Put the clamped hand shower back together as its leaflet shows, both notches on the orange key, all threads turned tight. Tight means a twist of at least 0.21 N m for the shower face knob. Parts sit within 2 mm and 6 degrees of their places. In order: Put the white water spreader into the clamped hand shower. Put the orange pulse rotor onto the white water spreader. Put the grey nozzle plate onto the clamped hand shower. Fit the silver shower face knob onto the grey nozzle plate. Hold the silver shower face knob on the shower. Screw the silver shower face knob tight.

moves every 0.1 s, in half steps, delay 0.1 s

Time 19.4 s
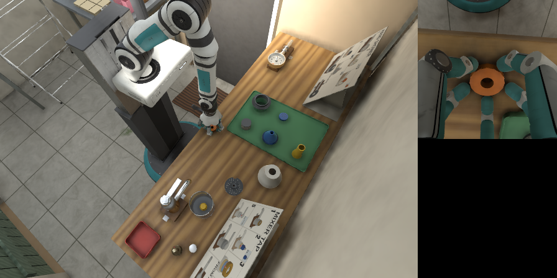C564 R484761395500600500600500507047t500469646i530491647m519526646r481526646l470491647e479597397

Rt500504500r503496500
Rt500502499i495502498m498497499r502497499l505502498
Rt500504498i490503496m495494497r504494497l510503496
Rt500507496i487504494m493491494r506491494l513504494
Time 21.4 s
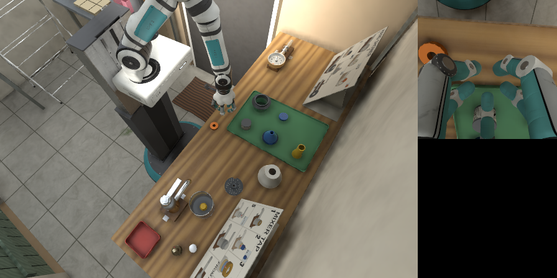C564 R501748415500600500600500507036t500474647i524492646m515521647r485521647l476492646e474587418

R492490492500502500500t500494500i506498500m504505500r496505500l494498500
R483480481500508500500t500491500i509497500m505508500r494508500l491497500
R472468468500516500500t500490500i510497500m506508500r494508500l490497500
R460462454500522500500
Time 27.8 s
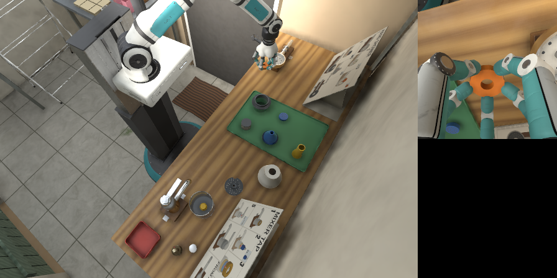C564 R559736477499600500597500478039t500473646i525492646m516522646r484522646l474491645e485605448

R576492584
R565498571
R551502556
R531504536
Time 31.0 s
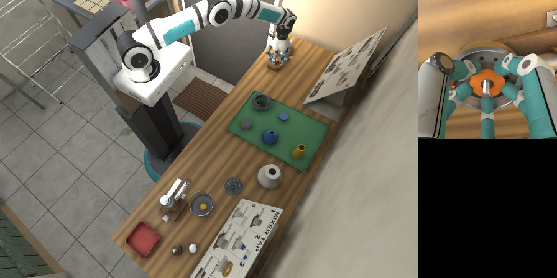C564 R579750498500600500597500478039t500473646i525492646m516522646r484523646l474492645e495642459

hold
Rt500499500m500501500r499501500
R495498497i500499500m500501500l498499500
R496494499t500497500i502499500m502502500r498502500l495498501
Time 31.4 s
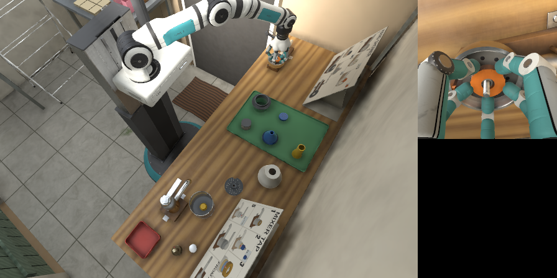C564 R579750498500600500598500479043t500471646i527491646m517523646r483524646l474492645e495641459

R498488499t500493500i508497500m504506500r496505500l490497501
R498476499t500492500i509497500m505508500r495506501l487496501
R495462497i507498500m503505500l487496501
R494452493l494498500
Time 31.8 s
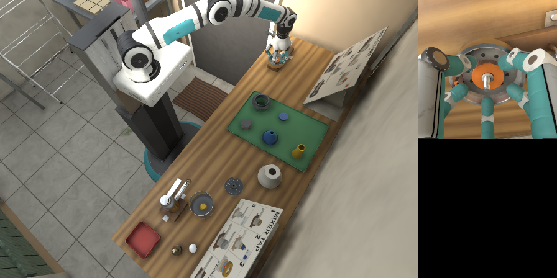C564 R579747498500600500598500478056t500464646i534489646m521530646r479529646l465489646e495640459

R490450484500502500500l500500501
R479458458l503501500
R468468430500504500500
R460478403500506500500
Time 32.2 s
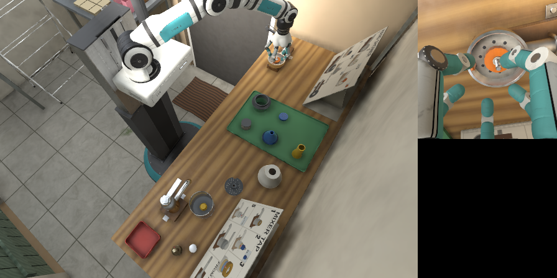C564 R576738492500600500597500477059t500463646i536488646m522530646r478530647l462488647e493628457

R454486388500506500500
R452490382500508500500
R452494382500508500500
R453496384499508502500
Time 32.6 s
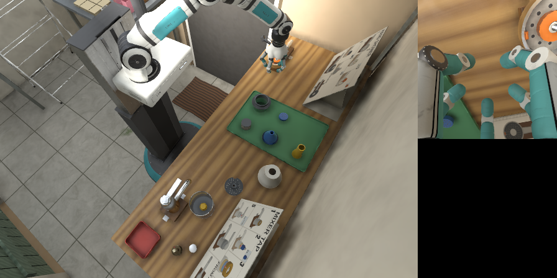C564 R566735468501600501596499472059t500463646i536488646m522530646r478530647l463488646e489610446

R453496384499508502500
R452496382498510500500
R452496382500510500500
R454498381500510500500
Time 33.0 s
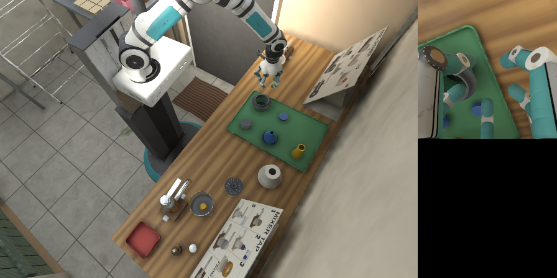C564 R557735443500600500594500466059t500463646i536488646m522530646r478530647l463488646e486600434

R456498381498510500500
R459498382498510500500
R457498383498510500500
R456498381500510500500
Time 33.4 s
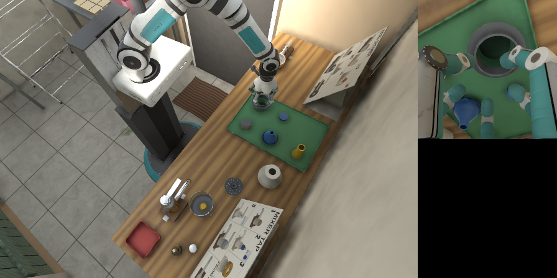C564 R548735417501600500591500459059t500463646i536488646m522530646r478530647l463488646e482595421

R456500381500510500500
R456500381498510500500
R455502383498510500500
R455504383498510500500
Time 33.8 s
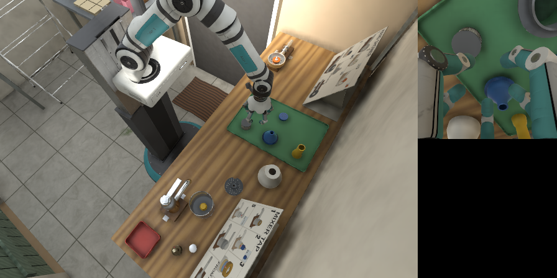C564 R538735392500600501588500452059t500463646i536488646m522530646r478530647l463488646e478592408

R455506383498508500500
R454506381498508500500
R454506381500510500500
R453508384500510500500
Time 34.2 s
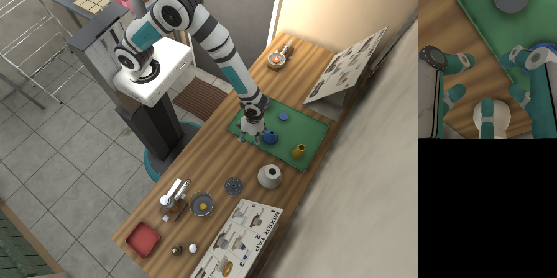C564 R529737366500600500584500446059t500463646i536488646m522530646r478530647l463488646e474592395

R453510384498508500500
R453510384498508500500
R453512384498508500500
R454514388498506500500
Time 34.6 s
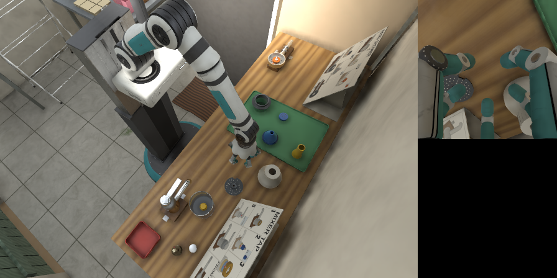C564 R519739341500600501581500441059t500463646i536488646m522530646r478530647l463488646e469596382

R456518397498506500500
R464518414
R471518433500504500500
R481516457
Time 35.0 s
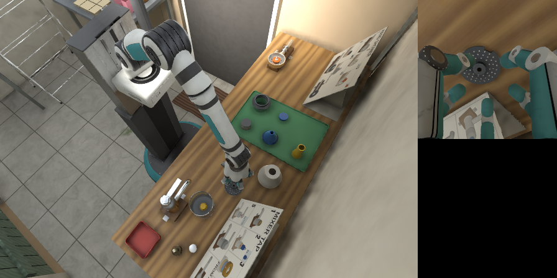C564 R510744320500600501579500438059t500463646i536488646m522530646r478530647l463488646e465602370

R488514478
R496508493
hold
hold
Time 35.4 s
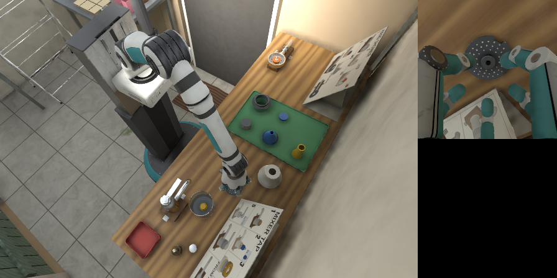C564 R509746316500600501578500437059t500463646i536488646m522530646r478530647l463488646e465606366

hold
hold
hold
R499498502
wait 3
R498504500t500503500i497501500m498498500r502497500l503501500
R500512500t500506500i494502500m496495500r504494500l506502500
